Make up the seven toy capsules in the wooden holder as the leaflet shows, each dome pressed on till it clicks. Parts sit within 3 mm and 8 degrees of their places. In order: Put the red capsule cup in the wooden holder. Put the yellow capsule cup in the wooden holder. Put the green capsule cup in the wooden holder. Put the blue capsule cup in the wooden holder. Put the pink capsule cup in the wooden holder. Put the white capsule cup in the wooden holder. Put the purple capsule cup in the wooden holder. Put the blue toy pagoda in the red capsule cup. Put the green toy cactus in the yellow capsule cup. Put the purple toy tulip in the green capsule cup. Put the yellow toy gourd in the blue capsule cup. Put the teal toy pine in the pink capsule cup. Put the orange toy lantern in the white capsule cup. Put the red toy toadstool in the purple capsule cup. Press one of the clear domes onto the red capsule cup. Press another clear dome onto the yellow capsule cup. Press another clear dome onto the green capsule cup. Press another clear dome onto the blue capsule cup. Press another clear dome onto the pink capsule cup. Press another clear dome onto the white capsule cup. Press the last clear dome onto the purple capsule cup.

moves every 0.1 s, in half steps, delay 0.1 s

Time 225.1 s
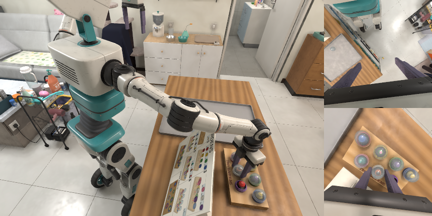C539 R586686362501600500533499406048e516593351 L460582534500600500423500564128e388533532

R500500500
hold
hold
hold
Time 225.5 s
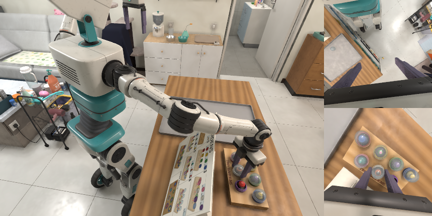C539 R586686362500600500533500406059e516593351 L461582533500600500423500564128e388533532

hold
hold
hold
R500484500e493506497
R501464502e489506490
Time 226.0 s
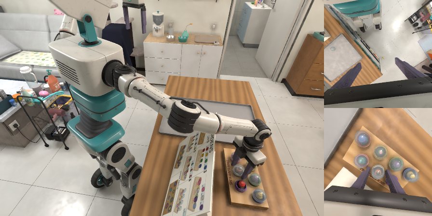C539 R586685362500600500533500406059e515593350 L461582533500600500423500564128e388533532

R505442511500498500500
R514430525500496500500
R528442554500492500500
R540466581498488501500
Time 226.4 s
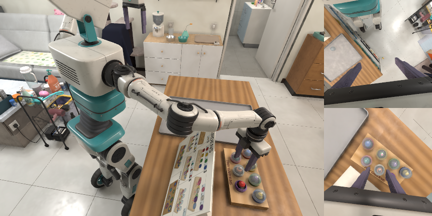C539 R589671368501600500536500407059e516593351 L461582533500600500423500564128e388533532

R545488595498484501500
R541502600500482500500
R531506604500482500500
R521508606500482500500
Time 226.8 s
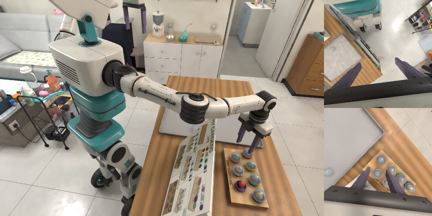C539 R597670390500600500548500412059e527593364 L461582533500600500423500564128e388533532

R507508607500480500500
R492508605500476500500
R471508599502476499500
R452510591502476499500e504494507
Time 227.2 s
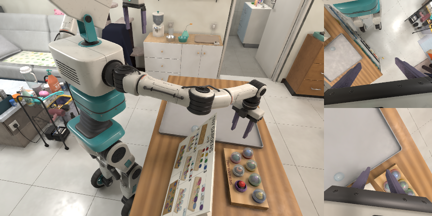C539 R596672413500600500562500422059e532594373 L461582534500600500423500564128e388533532

R431508578500476500500
R418508568500478500500
R408508553501480502500
R403506541501480502500
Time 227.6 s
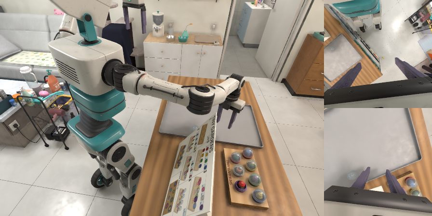C539 R578674428501600499575499433059e531593371 L461582534500600500423500564128e388532532

R399506532501482502500
R398508526501484502500
R402516518501486502500
R415526512501490502500
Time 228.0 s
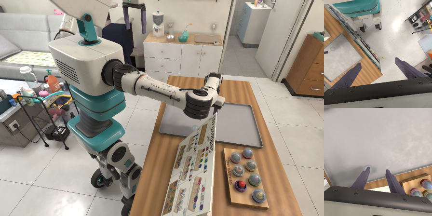C539 R556676434501600500582499443059e528593365 L461582533500600500423500564128e388532532

R444534505501494502500
R473534503
R491520501499498503500
hold
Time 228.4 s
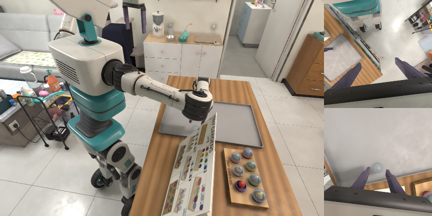C539 R548682434500600500584500446059e528594365 L461582533500600500423500564128e388532532

R500500500
hold
hold
R501516497
R501534497
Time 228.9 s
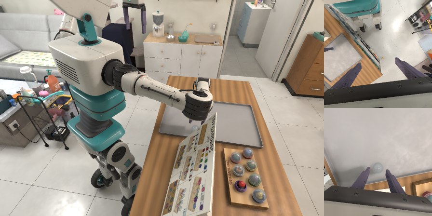C539 R548684434500600500584500446059e528594365 L461582533500600500423500564128e388532532

R499546498
R500546500
R500536500
R500524500
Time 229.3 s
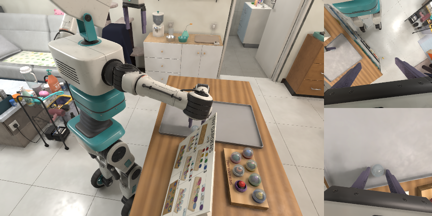C539 R548693434500600500584500446059e529596368 L461582533500600500423500564128e388532532

hold
R500502500
hold
R500500500502500499475
hold
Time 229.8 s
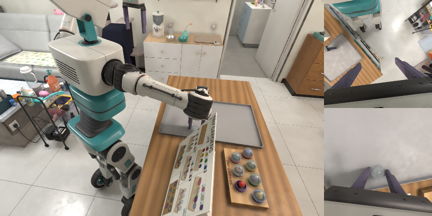C539 R548694434500600500584500446059e529596368 L461582533500600500423500564128e388532532

hold
hold
hold
hold
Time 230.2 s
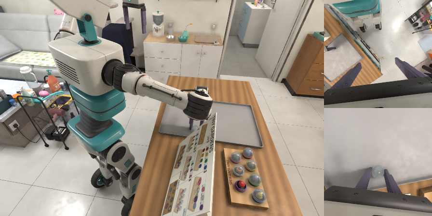C539 R548694434500600500584500446045e529596368 L461582533500600500423500564128e388532532

hold
hold
R500482500
R500460500
R502434499
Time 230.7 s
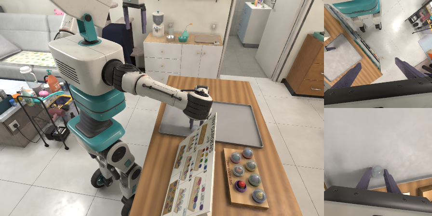C539 R548690434500600501584500446044e529595366 L461582533500600500423500564128e388532532

R509416496498502501500
R537420488498504501500
R570438476498508501500
R591464467499512503500
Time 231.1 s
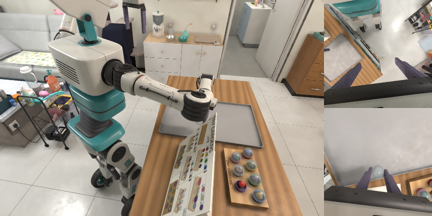C539 R557674431500600500582500443044e527593363 L461582533500600500423500564128e388532532

R601486461500514500500
R600494452499514498500
R597496444499516498500
R592496436501518497500
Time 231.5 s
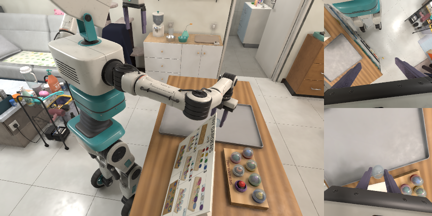C539 R578671421499600500576501434044e528593366 L461582533500600500423500564128e388532532

R584498427501518497500
R574496416498518497500
R562496408498520497500
R545496400499520498500
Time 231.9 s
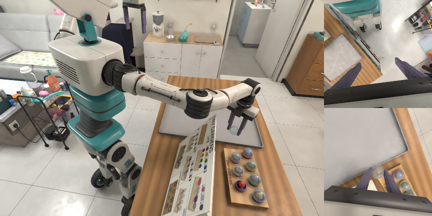C539 R594670404499600501565501424044e529593367 L461582533500600500423500564128e388532532

R530496392499520498500
R512496390499520498500
R495496389497518499500
R482496390497518499500
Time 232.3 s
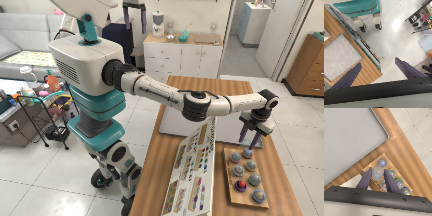C539 R598669380500600500554500416044e525592361 L461582533500600500423500564128e388532532

R471496393500516500500e461494451 Le500500500
R463496395500514500500
R456498400500514500500
R454506406498514501500
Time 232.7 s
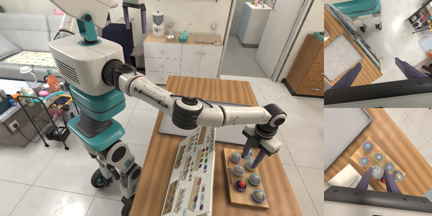C539 R590669357500600500543500410044e515590350 L461582533500600500423500564128e388532532

R456518421498512501500
R470528450
R484532475500502500500
R496520491
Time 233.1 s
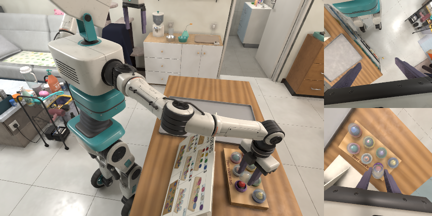C539 R583674345500600500538500408044e510589346 L461582533500600500423500564128e388532532

R501506497
hold
hold
hold
R498514501
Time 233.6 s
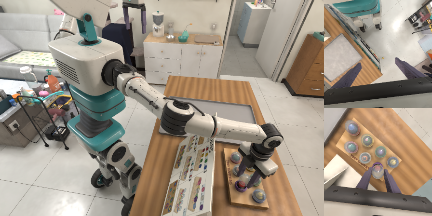C539 R583675344500600500538500408044e510589346 L461582533500600500423500564128e388532532

R498526501
R501532502
R501530502
R500526500
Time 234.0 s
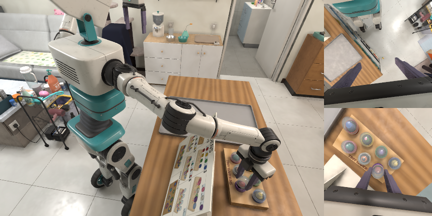C539 R583681345500600500538500408045e512590347 L461582533500600500423500564128e388532532

R499520498
R500516500
R502514499
R502514499
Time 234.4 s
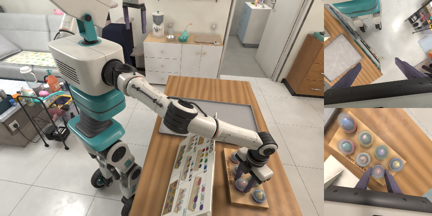C539 R583685344500600500538500408047e513591348 L461582534500600500423500564128e388532532

R500516500
R500520500
R500526500e507508503
R500530500e506510506
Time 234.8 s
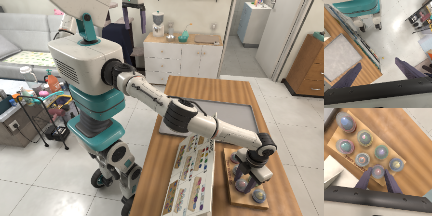C539 R583686344501600500538500408048e513591349 L460582534500600500423500564128e388532532

R500530500e507506507
R500530500e507504507
Re506504506
hold
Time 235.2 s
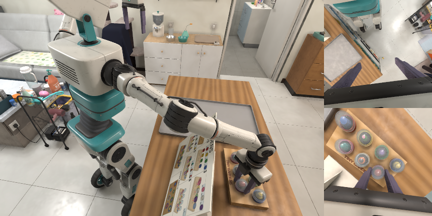C539 R583687345501600500538500408048e514592349 L460582534500600500423500564128e388533532

hold
R500512500
R500504500499500503511
R500502500
R500502500500500500500
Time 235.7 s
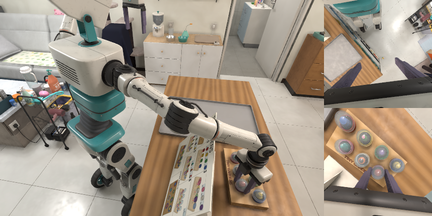C539 R583687345500600500538500408051e513592349 L461582533500600500423500564128e388533532

hold
hold
hold
R499480498
R500458500500500500540
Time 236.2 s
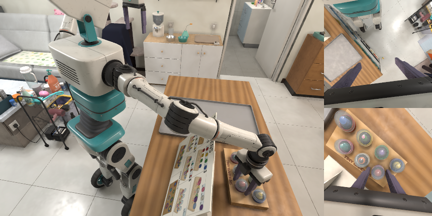C539 R583685344500600500538500408059e513591348 L461582533500600500423500564128e388533532

R499434503500500500540
R507416510500500500540e487496487
R523416532500500500540
R542430558501500502531
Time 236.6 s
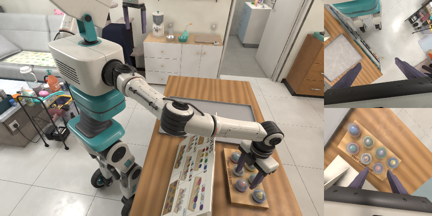C539 R585668348501600500538500408090e511590346 L461582533500600500423500564128e388532532

R551452572
R553468575
R542478561
R527486542
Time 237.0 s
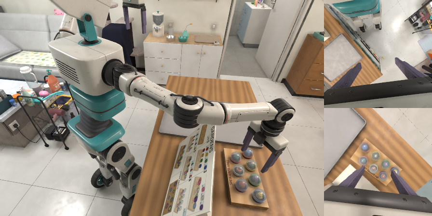C539 R596660362499600500538501408100e521591356 L461582534500600500423500564128e388532532

R515494519
hold
R501500502
hold
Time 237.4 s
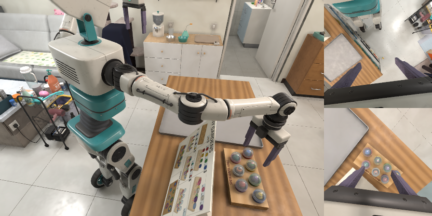C539 R598659365500600500538500408100e523591358 L461582533500600500423500564128e388532532

R500500500
hold
hold
hold
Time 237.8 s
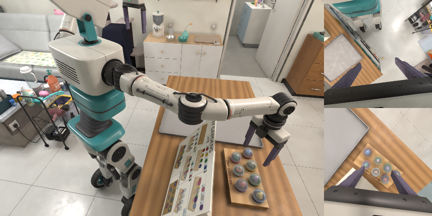C539 R598659365500600500538500408100e523591358 L461582533500600500423500564128e388532532

hold
hold
hold
hold
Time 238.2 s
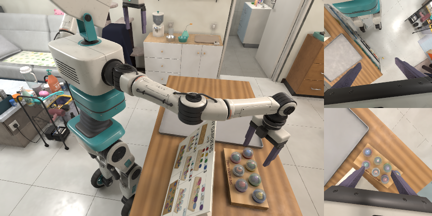C539 R598659365500600500538500408100e523591358 L461582533500600500423500564128e388532532

done
